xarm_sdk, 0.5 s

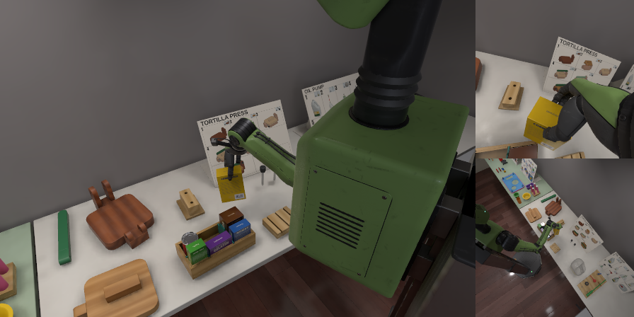R 537 -289 978, 1 20 -98, 67 -73 -14, 49, tips 16 14 125, 23 78 125, 6 78 125, -10 42 56. Base. Camera -21 373 1668, 50 -64 -59, -80 -60 -3
arm.set_servo_cartesian([537.0, -289.3, 977.7, -171.6, -8.1, 41.1])
arm.set_gripper_position(433)
arm.move_thumb(15.6, 14.1, 124.6)
arm.move_index(23.3, 78.0, 125.3)
arm.move_middle(5.9, 77.9, 125.2)
arm.move_ring(-10.1, 42.4, 55.9)
base.move(0.0, 0.0, 0.0)

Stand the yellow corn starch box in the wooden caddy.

arm.set_servo_cartesian([520.1, -196.1, 1015.5, -170.7, -13.2, 52.8])
arm.set_gripper_position(301)
arm.move_thumb(18.4, 51.8, 114.4)
arm.move_index(21.7, 58.6, 121.4)
arm.move_middle(5.5, 57.8, 119.1)
arm.move_ring(-10.1, 42.4, 55.8)
base.move(0.1, 0.0, 0.0)
